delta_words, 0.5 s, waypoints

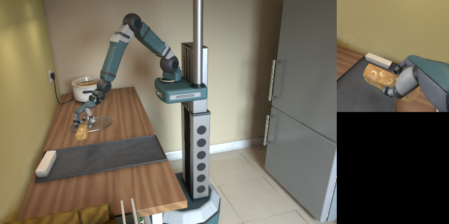R -448 576 1235, 6 89 -46, -99 1 -11, 23, tips 15 20 124, 16 72 125, 6 44 63. Base. Camera 711, -1 38 92, 100 4 0

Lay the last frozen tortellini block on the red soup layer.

R left 47 up 35 away 189 cw 20 tipright 1 close 15t502523494i503476493m500500500
